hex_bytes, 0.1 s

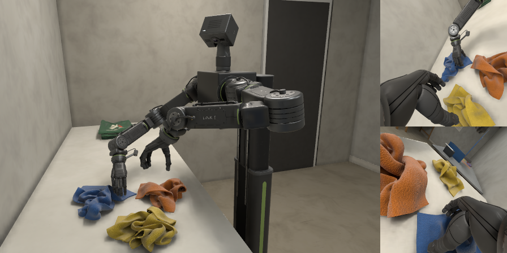R -299 538 1054, 1 100 0, 23 0 -97, 66, tips 12 0 105, 18 78 105, 3 79 105, -11 79 102, -23 80 90. L -113 339 827, 0 100 0, 92 0 -40, 61, tips 12 -3 105, 18 -77 105, 3 -76 105, -11 -77 103, -23 -78 91. Base. Camera 1372, 0 24 97, 100 2 0

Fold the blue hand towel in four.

8067F382780B7F684B3018008008008008008008008008008008008008008008008008008008008008003C3800800800800800800800800800800800800800800800800800800
